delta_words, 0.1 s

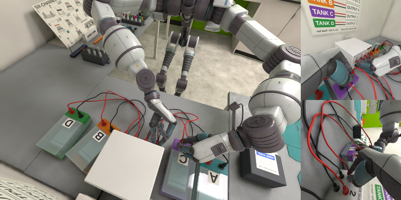R 55 555 225, -27 59 -77, 94 0 -33, 0, tips 21 44 152, 24 70 155, 9 56 78. L 153 529 207, -40 81 44, 74 0 67, 0, tips 21 -47 152, 24 -72 155, 9 -56 79. Base. Camera 632, 3 78 62, 100 -4 0

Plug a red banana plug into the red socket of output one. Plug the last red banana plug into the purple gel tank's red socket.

R left 2 down 1 near 3 tipaway 0t501513496i503487495m500500500 L down 5 near 1 tipaway 0t501487496i502513496m500500500 B500500500
